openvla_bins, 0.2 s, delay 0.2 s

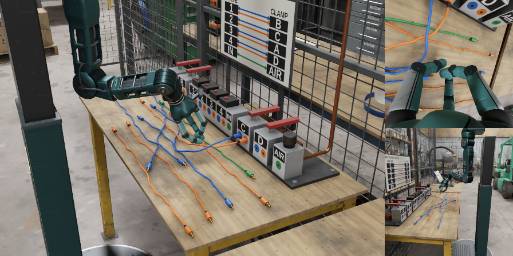R 30 31 1493, 53 81 26, 13 22 -97, 10, tips 0 -14 152, -10 -6 133, -12 7 152. Base. Camera 1605, -2 -90 -44

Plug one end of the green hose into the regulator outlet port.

128 128 128 128 128 128 17 128 128 128 128 128 128 128 128 128 154 128 128
